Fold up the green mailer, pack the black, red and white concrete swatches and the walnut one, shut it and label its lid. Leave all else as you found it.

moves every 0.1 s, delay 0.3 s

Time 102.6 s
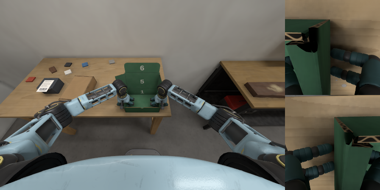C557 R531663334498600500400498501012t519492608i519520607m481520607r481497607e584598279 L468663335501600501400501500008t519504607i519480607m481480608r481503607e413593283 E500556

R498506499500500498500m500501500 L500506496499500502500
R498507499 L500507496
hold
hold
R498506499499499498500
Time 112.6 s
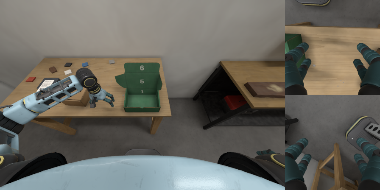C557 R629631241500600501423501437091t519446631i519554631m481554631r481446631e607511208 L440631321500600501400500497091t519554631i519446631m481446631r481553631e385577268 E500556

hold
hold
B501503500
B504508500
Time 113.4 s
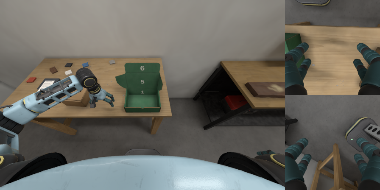C557 R629632241500600500423500437091t519446631i519554631m481554631r481446631e606511209 L439631321500600501400500497091t519554631i519446631m481446631r481553631e384577268 E500556

B518535500
B521540500
B523544500
B525548500
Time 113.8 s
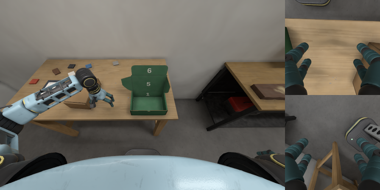C557 R629631241500600500423500437091t519446631i519554631m481554631r481446631e609510207 L440631321500600501400500497091t519554631i519446631m481446631r481553631e387577266 E500556

R499499500 B527552500
B529555500
B530558500
B532561500
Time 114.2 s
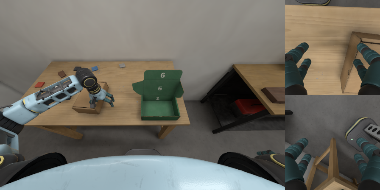C557 R629631241500600500423500437091t519446631i519554631m481554631r481446631e606511209 L440631321500600501400500497091t519554631i519446631m481446631r481553631e385577267 E500556

B533563500
B534565500
B534566500
B535567499
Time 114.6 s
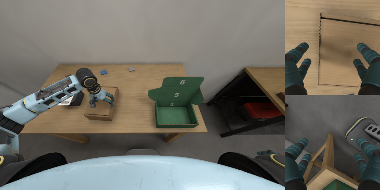C557 R630631241500600500423500437091t519446631i519554631m481554631r481446631e610511207 L440631321500600501400500497091t519554631i519446631m481446631r481553631e389577266 E500556

L499500499 B535567499
B535567500
B534566501
B534565500
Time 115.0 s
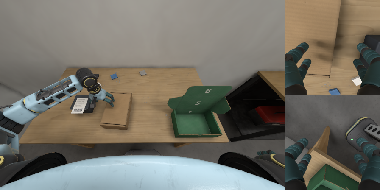C557 R630631241500600500423501437091t519446631i519554631m481554631r481446631e607511208 L440631321500600501400500497091t519554631i519446631m481446631r481553631e385577267 E500556

B533563500
B532561500
B530558500
B529555499
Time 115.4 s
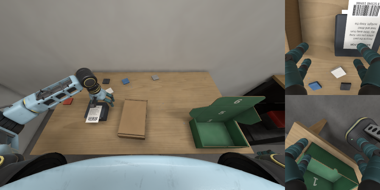C557 R630631241501600500423501437091t519446631i519554631m481554631r481446631e607511208 L440631321500600501400500497091t519554631i519446631m481446631r481553631e386577267 E500556

B527551500
B525548500
B523544500
B520540500
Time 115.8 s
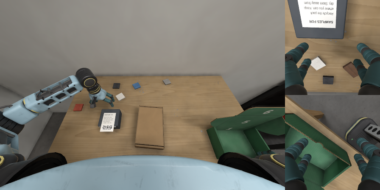C557 R630631241501600500423501437091t519446631i519554631m481554631r481446631e610511207 L440631321500600501400500497091t519554631i519446631m481446631r481553631e388577266 E500556

B518534500
B515529500
B513524500
B510519500
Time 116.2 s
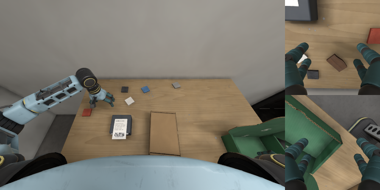C557 R630631241501600500423501437091t519446631i519554631m481554631r481446631e608511208 L440631321500600501400500497091t519554631i519446631m481446631r481553631e386577267 E500556

B507513500
B504508500
hold
hold
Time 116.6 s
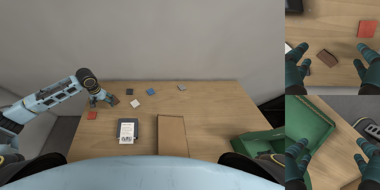C557 R630631241501600500423501437091t519446631i519554631m481554631r481446631e608511208 L440631321500600501400500497091t519554631i519446631m481446631r481553631e386577267 E500556

hold
hold
hold
hold
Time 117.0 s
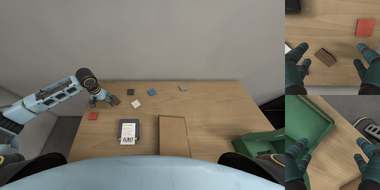C557 R630631241500600500423501437091t519446631i519554631m481554631r481446631e607511208 L440631321500600501400500497091t519554631i519446631m481446631r481553631e385577267 E500556

hold
hold
hold
R478500513 L477500491
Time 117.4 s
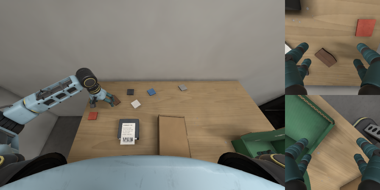C557 R630631241501600500423501437091t519446631i519554631m481554631r481446631e607511208 L440631321500600501400500497091t519554631i519446631m481446631r481553631e386577267 E500556

R458500528500501500500 L454500483
R443499544 L435501476
R443499553 L432505475
R450500560 L444522479499499500500
R456501565501501501500 L462538485
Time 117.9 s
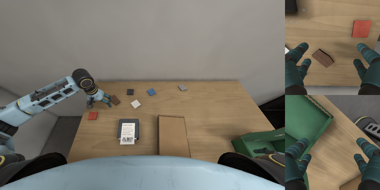C557 R622631247501600500422501437091t519446631i519554631m481554631r481446631e608508215 L431631318500600501400500497092t519554631i519446631m481446631r481553631e379571259 E500556

R456501565e531541524 L480535492
R451500562501502500500 L491521496
R443499555
R436499547 L499502498
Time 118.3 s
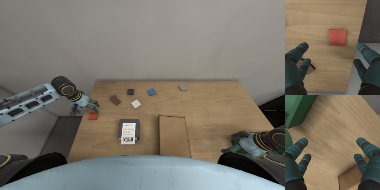C557 R604631269500600499422500438091t519446631i519554631m481554631r481446631e617516225 L414641312500600500400500497092t519554631i519446631m481446631r481553631e375565250 E500556

R431499539
R427499531501501501500
R424499522501502501500
R422500515501502501500e480608545
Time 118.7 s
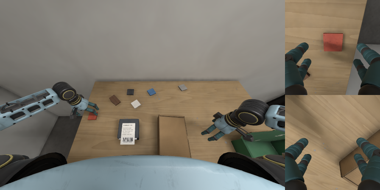C557 R587631284501600499421500438091t519446631i519554631m481554631r481446631e626538236 L413643311500600500400500496092t519554631i519446631m481446631r481553631e375565249 E500556

R422499514
R424499518501501500500
R426499527
R428499535500501501500e438542564
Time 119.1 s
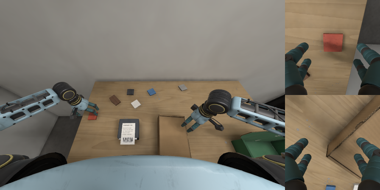C557 R562631292500600499420500440091t519446631i519554631m481554631r481446631e622573250 L413643311500600500400500496092t519554631i519446631m481446631r481553631e375565249 E500556

R430499540e440517566
R431499542e442499564
R432499542501501501500e441492557
R433499542
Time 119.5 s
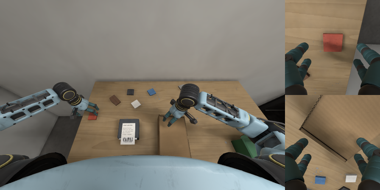C557 R536631303500600499419500441091t519446631i519554631m481554631r481446631e603591270 L413643311500600500400500496092t519554631i519446631m481446631r481553631e375565249 E500556

R433499542
R433499543501501501500 L501499499
R433500543
R436504542
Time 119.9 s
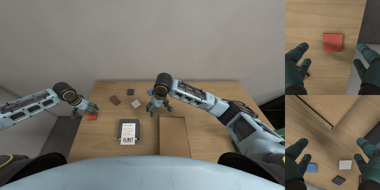C557 R514631318501600499418500442091t519446631i519554631m481554631r481446631e582589288 L413643311500600500400500496092t519554631i519446631m481446631r481553631e375565249 E500556

R448522533
R464539523502501502500
R482537512
R494524505
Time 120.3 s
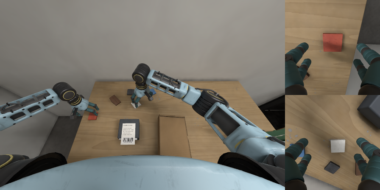C557 R495632330501600499418500443091t519446631i519554631m481554631r481446631e559585295 L413643311500600500400500496092t519554631i519446631m481446631r481553631e375565249 E500556

hold
hold
hold
R500500499500500500500
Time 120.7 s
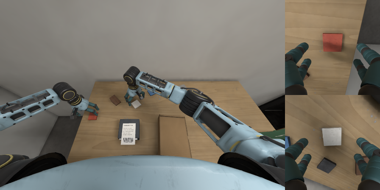C557 R488642335501600500417500444091t519446631i519554631m481554631r481446631e553586294 L414643311500600500400500496092t519554631i519446631m481446631r481553631e376565249 E500556

hold
R501499499
hold
hold
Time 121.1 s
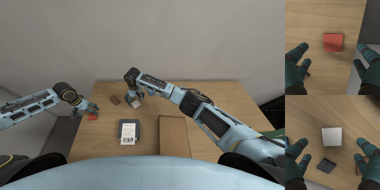C557 R487643335500600500417500444091t519446631i519554631m481554631r481446631e552586294 L413643311500600500400500496092t519554631i519446631m481446631r481553631e376565249 E500556

hold
R502499499 L502499499
hold
hold
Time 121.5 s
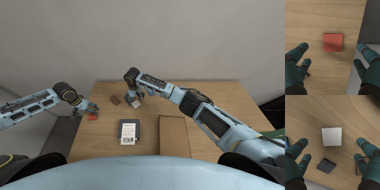C557 R488643335500600500417500444091t519446631i519554631m481554631r481446631e552586294 L414643311500600500400500496092t519554631i519446631m481446631r481553631e375565249 E500556

hold
R501513498500498500500t500507500i500494500m500494500r500506500 L501513499t500494500i500505500m500505500r500495500
R502527497500497500500t500513500i500488500m500488500r500512500 L501527499t500488500i500511500m500511500r500489500
R502537497500496500500t500513500i500488500m500488500r500512500 L501537498t500488500i500511500m500511500r500489500
R502537497t500512500i500488500m500488500r500512500 L501537499t500488500i500511500m500511500r500489500
R502532497t500512500i500488500m500488500r500512500 L501531498t500488500i500511500m500511500r500489500
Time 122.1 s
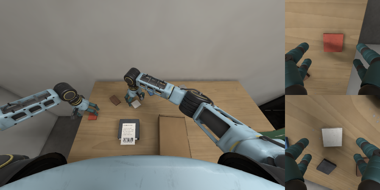C557 R488646335500600500418500442081t519452631i519549631m481550631r481451631e552587293 L414646311500600500400500496082t519549631i519450631m481450631r481550631e376566249 E500556

R501524498t500507500i500488500m500488500r500512500 L501524498t500489500i500511500m500511500r500488500
R501515498501499501500t500505500i500495500m500495500r500505500 L501514498t500495500i500510500m500510500r500490500
Rt500500501i500499500m500495500r500505500 L501507499t500501500i500505500m500505500r500495500
Rt500506499i500492499m500492499r500508499 Lt500494499i500508499m500507499r500493499
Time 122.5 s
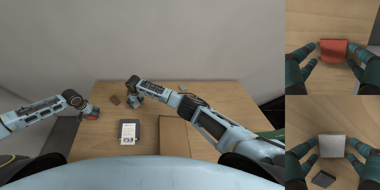C557 R488658334501600500420500440052t519466631i519535631m481535631r481465631e550590291 L414658311500600500400500496055t519534631i519463632m481463631r481536631e378572251 E500556

R501502499500500500500t500517497i500476495m500477495r500524495 Lt500483497i500523495m500522495r500477495
Rt500526492i500462487m500464487r500537487 Lt500474492i500536488m500536488r500463487
Rt500526492i500460486m500462486r500539486 Lt500473492i500539486m500538486r500461486
Rt500523493i500463487m500464487r500535487 Lt500477493i500536488m500535488r500466488
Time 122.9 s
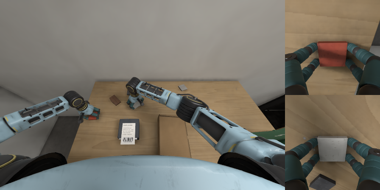C557 R488659334500600500420500440049t519468631i519534631m481533631r481467631e550591291 L413659312500600500400500496049t519531631i519466631m481466631r481532631e378572252 E500556

Rt500521494i500466489m500467489r500532489 Lt500479494i500533489m500532489r500469490
Rt500519495i500468491m500469491r500530491 Lt500481495i500531491m500530491r500471491
Rt500518496i500470492m500471492r500528492 Lt500482496i500529492m500528492r500473492
Ri500471492m500472492r500527492 Li500528493m500527493r500474493
R501500500t500517496r500526493 L500500499t500483496i500527493m500526493r500475493
R501487500i500472492m500473492 L501491499
R501471500m500473493 L501478499t500484496i500526493
R501449499 L501458500
R504435496 L501443499
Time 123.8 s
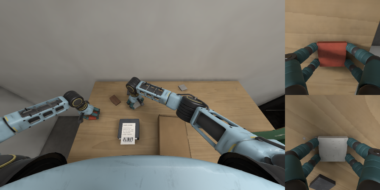C557 R488657334500600500420500440050t519468630i519534631m481533631r481467631e550591290 L414658311500600500400500496050t519532631i519466631m481466631r481532631e378572251 E500556

R516434488500503500500 L501434498
R529443480500505500500e537491506 L501435498
R546463471499507500500 L501453499
R558481463499508499500 L501474499
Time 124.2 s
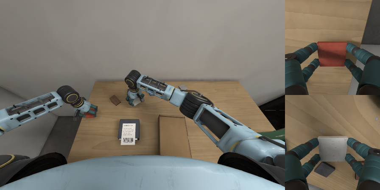C557 R489641333500600501420500441050t519468630i519534631m481533631r481467631e556587293 L414643311500600500400500496050t519532630i519466631m481466631r481532631e376565248 E500556

R565493458499508499500 L501490499
R567498456499508499500
R567499455499508499500
R567500455499509499500
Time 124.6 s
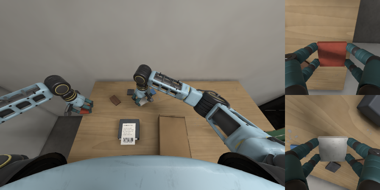C557 R508631321499600501414500448050t519468630i519534631m481533631r481467631e574589290 L414631311500600500400500496050t519532630i519466631m481466631r481532631e374560247 E500556

R567500455499509499500
R567500455499509500500
R567500455499508500500
R568500457498508499500
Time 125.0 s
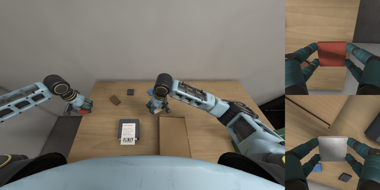C557 R527631309500600501410500456050t519468630i519534631m481533631r481467631e596590279 L413631311500600500400500496050t519532630i519466631m481466631r481532631e374560247 E500556

R570500465498508499500
R573500475499509499500
R575499483499509499500
R576499485499508499500
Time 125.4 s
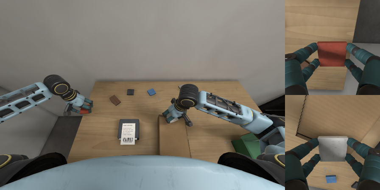C557 R551631295499600501406499466050t519468630i519534631m481533631r481467631e617579260 L413631311500600500400500496050t519532630i519466631m481466631r481532631e374560247 E500556

R576499481499508499500
R574499476500507499500e503414448
R571498467500507499500e491420450
R568498461500507499500
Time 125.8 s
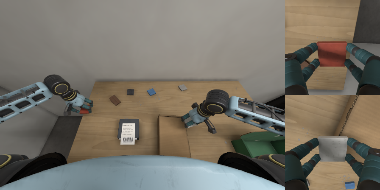C557 R573632290499600500404499474050t519468630i519534631m481533631r481467631e627554241 L413631311500600500400500496050t519532630i519466631m481466631r481532631e374561247 E500556

R563498453500507499500
R557498447500507499500
R548498439500507499500
R541498434500508499500
